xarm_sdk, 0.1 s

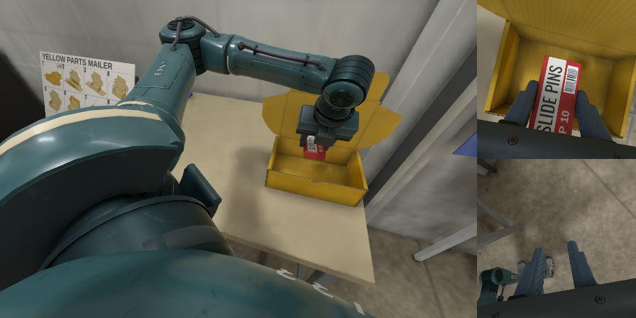R 410 -331 149, 18 1 -98, 2 -100 0, 29. L 458 259 148, 33 25 -91, 62 -79 0, 48. Base. Head 54 44. Camera 78 67 459, 42 58 -69, 81 -59 0
right.set_servo_cartesian([410.2, -331.4, 149.1, -179.9, -10.4, 1.3])
right.set_gripper_position(223)
left.set_servo_cartesian([457.6, 259.1, 148.0, 179.8, -24.4, 38.2])
left.set_gripper_position(367)
base.move(0.0, 0.0, 0.0)
head.move(54.0, 44.0)

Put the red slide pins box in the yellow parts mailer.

right.set_servo_cartesian([410.1, -331.7, 149.1, -179.8, -10.4, 1.3])
left.set_servo_cartesian([485.9, 211.6, 137.3, 179.7, -24.0, 37.9])
left.set_gripper_position(327)
base.move(0.1, 0.0, 0.0)
head.move(53.9, 44.0)
